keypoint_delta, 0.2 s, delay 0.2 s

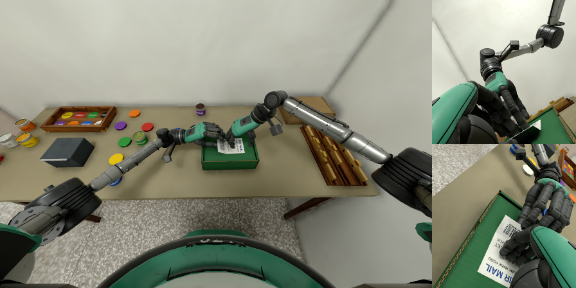R 104 472 354, 13 99 -1, -99 13 1, 51, tips 15 14 124, 21 80 126, 4 80 126, -13 80 122, -27 82 109. L 13 459 357, 86 51 1, -51 86 0, 29, tips 14 -24 124, 21 -67 126, 5 -69 125, -13 -67 122, -28 -67 109. Base. Head 0 49. Camera 1346, 0 80 60, 100 0 0

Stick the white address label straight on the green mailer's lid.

R498506500508497498497500498t500500500i500500499m500511502r500500500l500500500 L500498500496508501504493501t503506499i500497500m499498501r500495500l500494500 B500500500 E499500
